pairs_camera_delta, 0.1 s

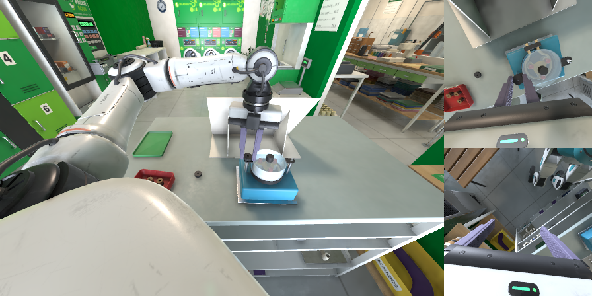R 466 216 28, 0 78 63, -67 -47 58, 128. L 84 23 477, 0 78 63, 97 14 -18, 27. Base. Head 48 39. Camera 1323, 0 -78 -63

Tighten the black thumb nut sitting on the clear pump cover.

R: position x=+0 y=+0 z=+0 | L: position x=+0 y=+0 z=+0 rotation rx=+0.0 ry=+21.0 rz=+17.0 grip=-9 | base forward=+0 left=+0 turn_left=+0.0
